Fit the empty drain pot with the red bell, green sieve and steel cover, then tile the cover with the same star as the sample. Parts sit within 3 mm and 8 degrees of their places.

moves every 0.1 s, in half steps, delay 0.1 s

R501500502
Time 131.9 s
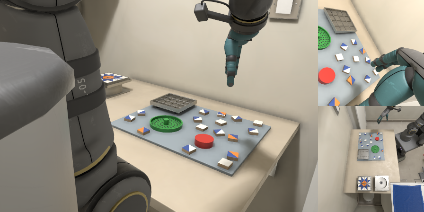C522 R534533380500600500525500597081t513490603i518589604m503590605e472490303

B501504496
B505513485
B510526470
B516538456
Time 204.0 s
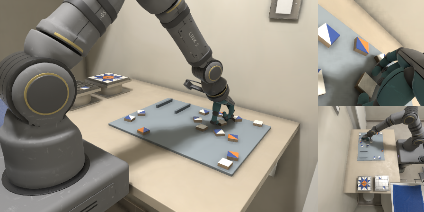C522 R548584432500600500581500559022t514516591i514563592m505537562e481485380

hold
Rt500503500i500497500
Rt501509500i501491500
Rt500505500i499498499
Rt500503499i500497499m500500499
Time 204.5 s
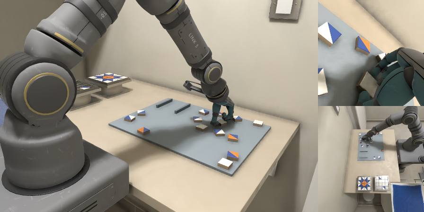C522 R548585432500600500581500559015t514520591i514558592m505537562e481485380

Rt499497499i500498499m500499500
Rt500499499i501495499m500500499
Rt500502499i501494498m500500497
Rt501504499i501494498m500500497
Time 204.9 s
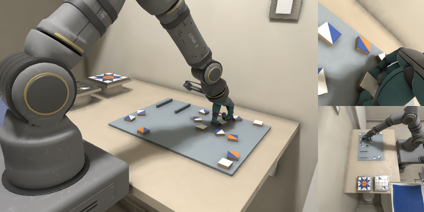C522 R548585432500600500581500559014t514519590i515556591m505536562e481485380

Rt501506499i501494499m500500497
Rm500500497
Ri501493498
Rt500505498m500500497
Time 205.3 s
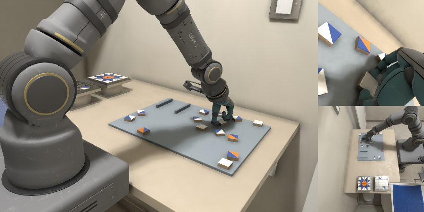C522 R548585432500600500581500559013t515521591i515555592m505537558e481485380

hold
hold
R500488500m500500498
R496474502
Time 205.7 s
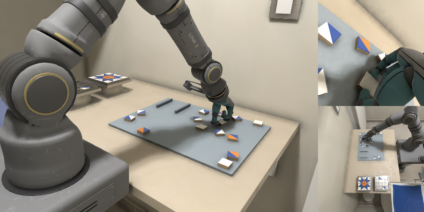C522 R548585432500600500581500559012t515521591i514555592m505537555e481485380

R479458507500498500500
R457448516t499505498m500501499
R427446527498494501500
R403450539498492501500
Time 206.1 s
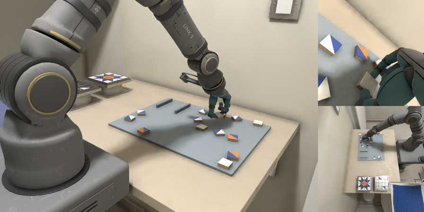C522 R542577434500600500580500560013t514521591i514555592m505537553e474480379

R386458544498492501500
R379464547500492500500
R375470548500492500500
R373476549500492500500
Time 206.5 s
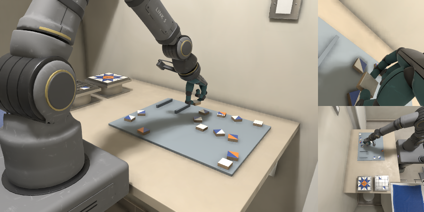C522 R525571441500600500577500563013t514521591i514555592m505538553e462476380

R371480550500490500500
R371482550500490500500
R371484550500490500500
R371486550498490501500
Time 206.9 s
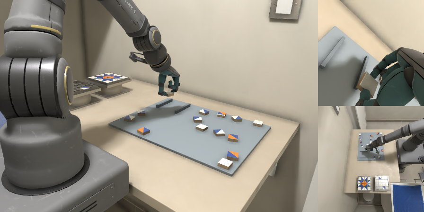C522 R503567449500600500574500567013t514521591i514555592m505538553e447474381

R369488551500490500500
R369490551501490502500
R371492550501490502500
R371492550500490500500
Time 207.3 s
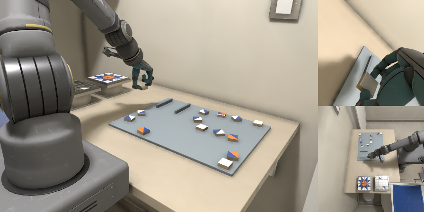C522 R481565458500600500570500571013t514521591i514555592m505538553e434475380

R371494550500490500500e431526501
R371496550500490500500
R373498549501492502500
R377502548501492502500
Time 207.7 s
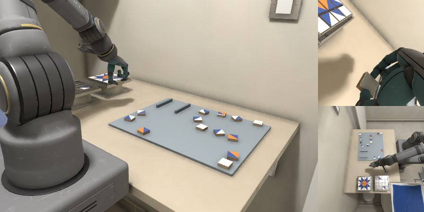C522 R460565467501600500566500575013t514521591i514555592m505538553e423479381

R385504542500492500500
R401508537500492500500
R425512527
R448514520501496502500
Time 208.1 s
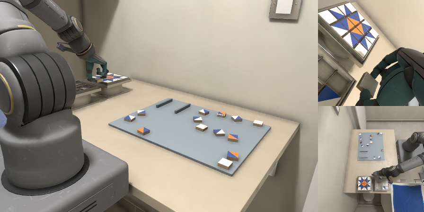C522 R441565475501600500563500578013t514521591i514555592m505538553e415485382

R472510512
hold
hold
hold
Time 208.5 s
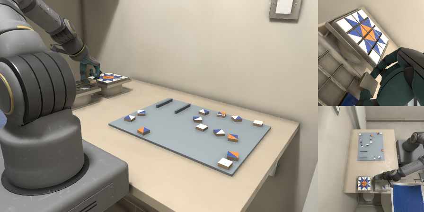C522 R435567477500600500562500578013t514521591i514555592m505538553e412487383

hold
hold
R504498498
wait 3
R502506499
R502512499
R502516499
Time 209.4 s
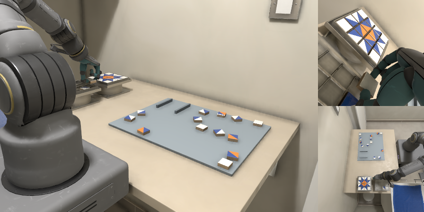C522 R435568477500600500562500578013t514521591i514555592m505538553e412487383

R502518499
R502514499
R502512499t500503498i501494497
Rt500501499i500498499
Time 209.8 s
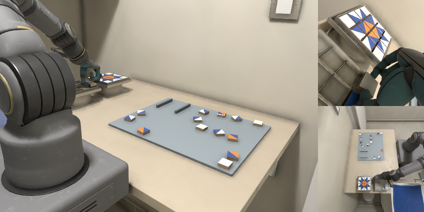C522 R435570477500600500562500578013t514521591i514555592m505538553e412489384

Rt500499500i500501500
Rt500498500i500501500
Rt500497500i500502500
Rt500497500i500502500
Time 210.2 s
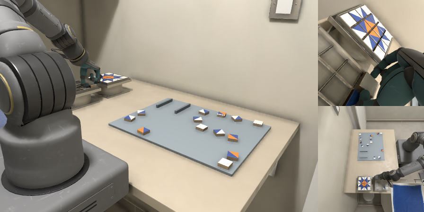C522 R435571477500600500562500578015t514520591i514557592m505538553e411489385

Rt499496500i499505500
Rt499498500
hold
Rm500499504
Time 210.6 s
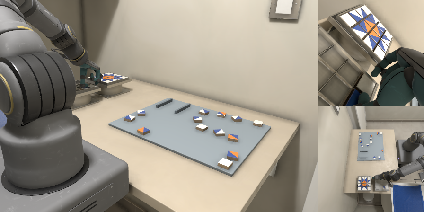C522 R435571477500600500562500578021t513516591i514561592m505538553e411489385

Rt500501500m500499506
Rm500499506
Rm500500505
Rm500500504
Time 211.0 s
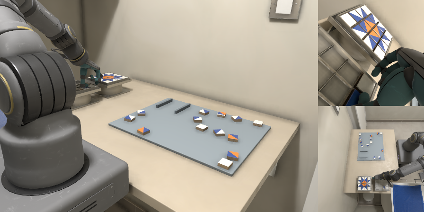C522 R435571477500600500562500578020t513517591i514562592m505536559e411489385

hold
hold
R506490500
R516482497t500499500i500501500
R538478493500498500500
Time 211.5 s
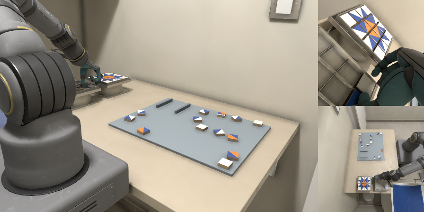C522 R435571477500600500562500578019t513517591i514562592m505536562e412489385

R565482485i500501499
R594486480500496500500
R613490474500494500500
R626494471500492500500
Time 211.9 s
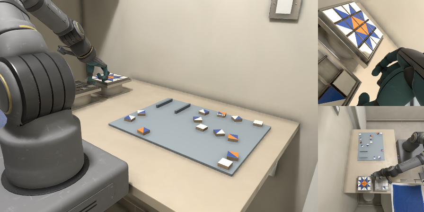C522 R444568475500600500561500579021t513517591i514563591m505536562e416485384

R630496469500492500500
R635498469500492500500
R633498470500492500500
R635500469500492500500
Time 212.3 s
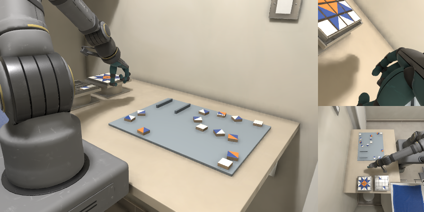C522 R465567469500600500557500582021t513516591i514563591m505536562e430479384

R634502467500492500500
R635502469500494500500
R635502469500494500500
R635504469500494500500
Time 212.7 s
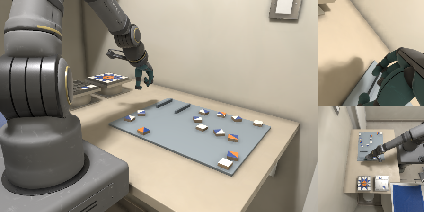C522 R487568464500600500553500585021t513516591i514563591m505536562e447476383

R636506467500492500500
R636508469500492500500
R636510467500492500500
R634512467502492499500
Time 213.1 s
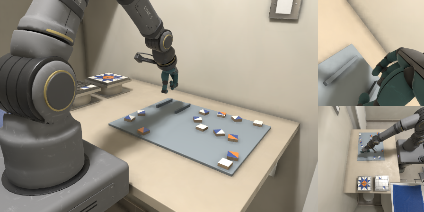C522 R510569459500600499549501587021t513516591i514563591m505536562e464477381

R634514467502494499500
R634516467502494499500
R630518469500494500500
R618522472500494500500
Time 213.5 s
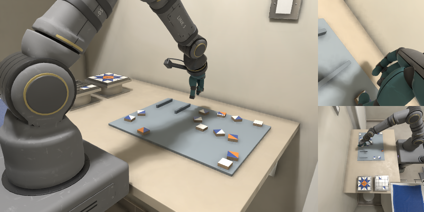C522 R532571453500600500546500589021t513516591i514563591m505536562e480483378

R600526475500494500500
R573528482
R547528489
R526520494
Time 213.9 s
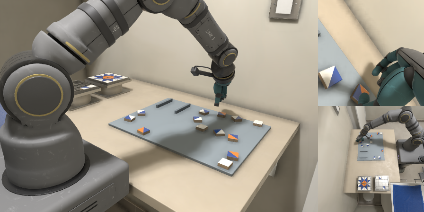C522 R550575449500600499542501591021t513516591i514563591m505536562e491492376

hold
hold
hold
hold
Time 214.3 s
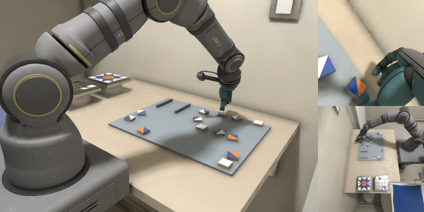C522 R553578448500600499542500591021t513516591i514563591m505536562e494494376

hold
hold
R497500499
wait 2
R498498501
hold
R500498500500498500500
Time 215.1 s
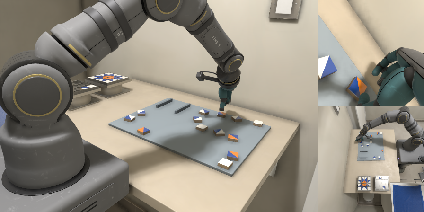C522 R552578448500600499542500591021t513516591i514563591m505536562e493494376

hold
R502504499
R500514500
R500522500
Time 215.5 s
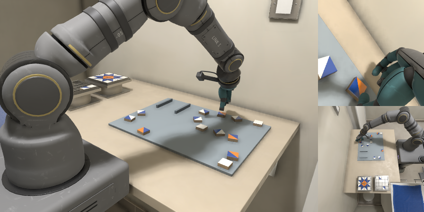C522 R552578448500600499542500591021t513516591i514563591m505536562e493494376

R500530500
R500530500
R500526500
R500516500
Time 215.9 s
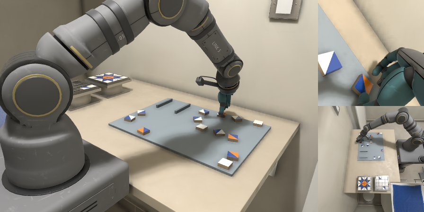C522 R552583448500600499542500591021t513516591i514563591m505536562e495497377

R500508500
hold
hold
Rt501505500i501495501
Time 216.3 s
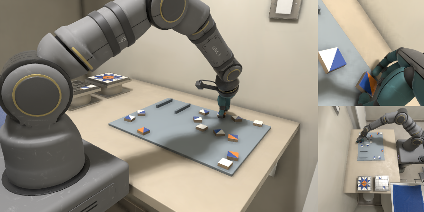C522 R552585448500600500542500591021t513516591i514563591m505536562e496497377

Ri501489501
Ri501490500
Ri501494500
Rt500499499i500499498
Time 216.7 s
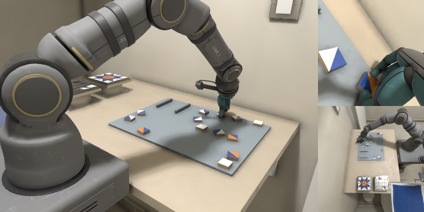C522 R552585448500600499542500591013t514520591i514555592m505536562e496497377

Rt500502499i501497498m500500499
Rt500504498i501495497m500500497
Rt501505498
Rt501506498i501493498m500500497
